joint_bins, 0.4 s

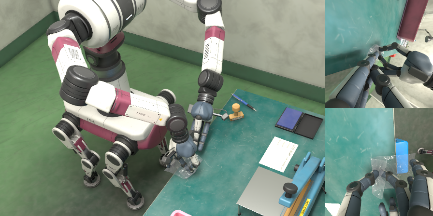R joints 116 42 48 87 -83 -52 -133, 643 -314 21, 14 -1 -99, -99 9 -14, 0, tips 0 -9 146, 23 78 145, 0 7 149, -23 78 145. L joints 93 2 71 67 -49 -15 134, 621 -233 61, 15 -83 -53, 14 -51 85, 0, tips 0 -20 143, 23 -10 156, 0 -32 158, -23 -9 156. Torso joints 145. Camera 1226 -1113 1268, -46 56 -69, 83 54 -12

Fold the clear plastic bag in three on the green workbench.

128 128 128 128 128 128 128 0 128 128 128 128 128 128 128 128 128 128 128 128 130 121 138 101 153 107 149 0 128 131 127 128 128 128 128 122 129 128 128 128 128
